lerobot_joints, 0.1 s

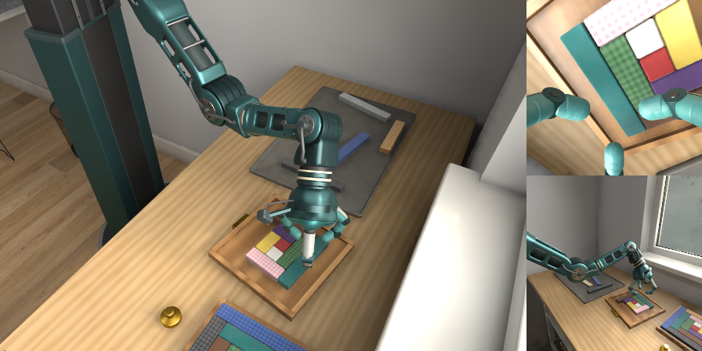R joints 26 45 67 -33 -83 -128, 575 -312 815, 7 -5 -100, -13 99 -6, 48, tips 0 -32 136, 28 16 137, -28 16 137. Torso joints 554. Base. Camera 635 -785 1473, -23 67 -70, 95 32 0
{"j1.pos": 26.3, "j2.pos": 45.5, "j3.pos": 66.8, "j4.pos": -32.9, "j5.pos": -83.4, "j6.pos": -127.5, "grip.pos": 32, "thumb_x.pos": 0.0, "thumb_y.pos": -32.2, "thumb_z.pos": 136.3, "index_x.pos": 28.5, "index_y.pos": 16.4, "index_z.pos": 136.9, "middle_x.pos": -27.6, "middle_y.pos": 15.9, "middle_z.pos": 136.5, "t1.pos": 553.9, "forward.pos": 0.0, "left.pos": 0.0, "turn_left.pos": 0.0}

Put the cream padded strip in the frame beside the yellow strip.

{"j1.pos": 22.8, "j2.pos": 35.7, "j3.pos": 85.8, "j4.pos": -34.2, "j5.pos": -85.0, "j6.pos": -126.7, "grip.pos": 32, "thumb_x.pos": 0.0, "thumb_y.pos": -31.9, "thumb_z.pos": 136.6, "index_x.pos": 27.9, "index_y.pos": 16.7, "index_z.pos": 136.8, "middle_x.pos": -27.7, "middle_y.pos": 16.0, "middle_z.pos": 136.5, "t1.pos": 553.9, "forward.pos": 0.0, "left.pos": 0.0, "turn_left.pos": 0.0}
